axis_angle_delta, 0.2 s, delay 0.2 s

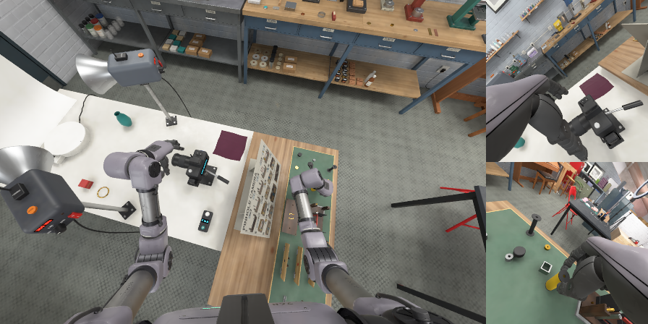R 383 -415 78, 0 -1 -100, -19 -98 1, 10, tips 15 28 125, 22 62 126, 5 44 75, -11 40 67, -27 37 59. L 480 270 319, 0 0 -100, -94 34 0, 96, tips 15 12 123, 26 -105 124, 5 -106 125, -16 -106 122, -40 -102 103. Base. Head -3 69. Camera 216 -3 939, 36 -2 -93, -5 -100 0

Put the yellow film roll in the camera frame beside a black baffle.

right position: 0.0 0.0 1.0; gripper: 0.0; thumb: 0.1 1.2 -0.3; index: -0.1 -1.1 -0.4; middle: 0.0 0.0 -0.4; ring: 0.0 0.0 -0.4; little: 0.0 0.0 -0.3
base: 0.0 0.0 0.0
